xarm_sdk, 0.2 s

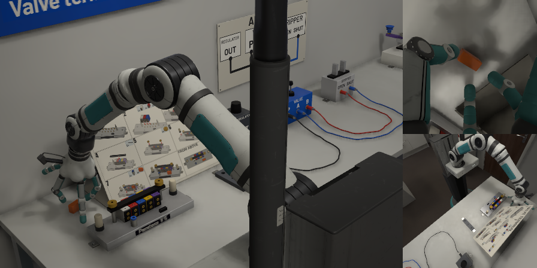R 773 101 58, 27 8 -96, 0 -100 -9, 54, tips 0 -35 147, 113 -37 129, 21 28 146, -21 28 147, -110 -35 132. Base. Camera -527 703 935, 68 -57 -45, -66 -75 -3
arm.set_servo_cartesian([772.5, 101.0, 58.0, -174.7, -15.6, -1.7])
arm.set_gripper_position(291)
arm.move_thumb(0.0, -35.3, 146.6)
arm.move_index(112.5, -36.7, 129.1)
arm.move_middle(20.6, 27.9, 146.1)
arm.move_ring(-20.7, 28.4, 146.5)
arm.move_little(-110.2, -35.4, 131.7)
base.move(0.0, 0.0, 0.0)

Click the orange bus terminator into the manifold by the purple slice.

arm.set_servo_cartesian([773.4, 100.1, 56.7, -174.8, -15.7, -1.6])
arm.set_gripper_position(292)
arm.move_thumb(0.0, -35.4, 146.6)
arm.move_index(112.8, -36.8, 128.8)
arm.move_middle(20.7, 28.0, 146.1)
arm.move_ring(-20.1, 28.0, 146.5)
arm.move_little(-113.9, -36.9, 128.0)
base.move(0.0, -0.1, 0.0)
